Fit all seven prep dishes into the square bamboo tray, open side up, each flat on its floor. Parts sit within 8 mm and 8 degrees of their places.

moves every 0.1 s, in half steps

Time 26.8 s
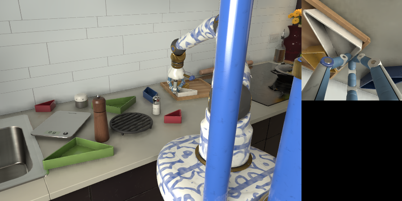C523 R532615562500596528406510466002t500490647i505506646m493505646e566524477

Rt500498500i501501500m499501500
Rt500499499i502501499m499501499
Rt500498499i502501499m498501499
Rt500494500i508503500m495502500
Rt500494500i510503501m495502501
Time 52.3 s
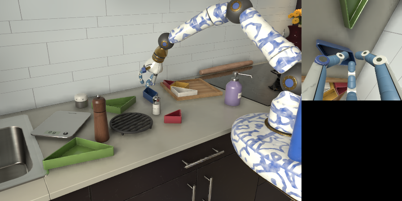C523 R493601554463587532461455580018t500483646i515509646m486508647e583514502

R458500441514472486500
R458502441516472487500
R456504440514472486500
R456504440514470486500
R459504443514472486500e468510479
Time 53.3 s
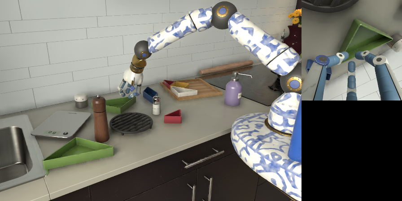C523 R472605525468588536420455539018t500483646i515509646m486508647e565517489

R492508488504492495500
R497506495
hold
hold
hold
R497508503
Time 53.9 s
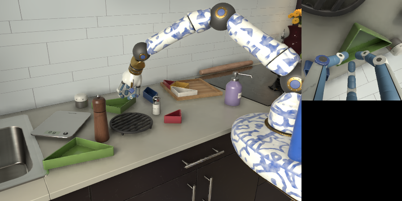C523 R471606525469588537418455537018t500483646i515509646m486508647e564518489

R495518506502500501500
R496524505
R499526502
R500530500
R500532500
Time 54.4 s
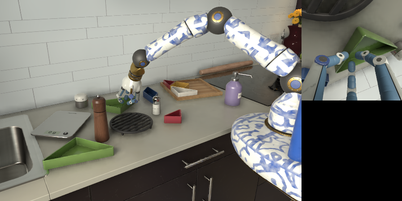C523 R470614525468587537418455536018t500483646i515509646m486508647e561522489

R500522500
R500512500
hold
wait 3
Rt500502500i498499500m502499500
Rt500504500i496497500m504498500
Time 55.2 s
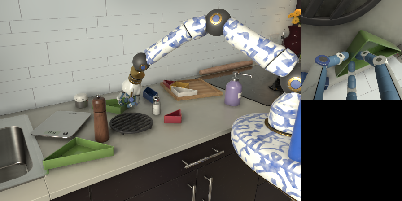C523 R470616526468587537418455536016t500484646i514508647m486508647e560523489

Rt500504500
Rt500504500i496497500m504497500
Rt500499500i495498500m505497500
Rt500499500i495498500
Ri495497500m506496499
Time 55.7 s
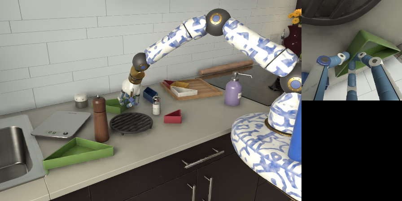C523 R470616526468587537418455536007t500485647i508505647m491506648e560523489

Ri495497500m506496499
Rt500506497i493495495m508495495
Rt500517491i481489484m520488484
Rt500526484i471483472m530482472
Rt500527483i469483471m531482470
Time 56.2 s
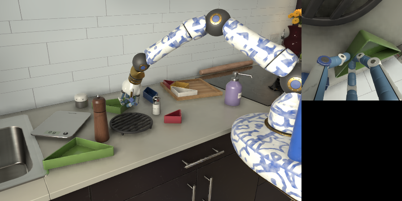C523 R470616526469587537418455536000t500488645i505503645m495504646e560523489

R500496500
R500488500
R500476500t500524484
R500456500
R504438501
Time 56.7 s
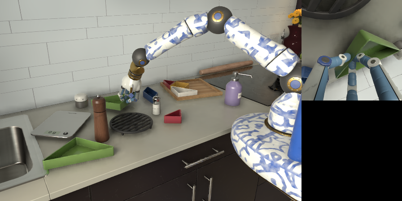C523 R470610526469587537418455536000t500489645i505503645m495504646e561521489

R520430517
R539432535e547462516
R559446552e559462523
R572462563e563464524
R579474568500502500500e562468523
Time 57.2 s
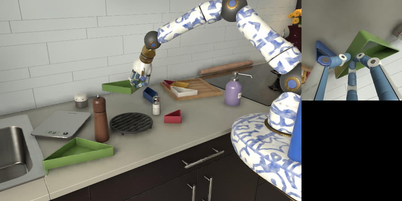C523 R485596538469587537418455536000t500489645i505503645m495504646e574511493

R582480571500504500500e562472523
R582484571
R582486571
R582488571502502501500
R583488569
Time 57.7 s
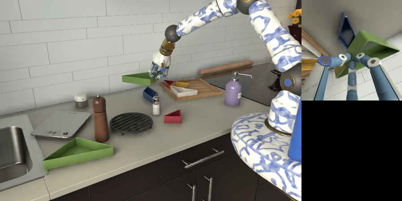C523 R507592557469587538419455538000t500489645i505503645m495504646e591505499

R581490568500502500500
R582492571500502500500
R580494572
R580496569499502502500e558510527
R583496569502504501500e558514527
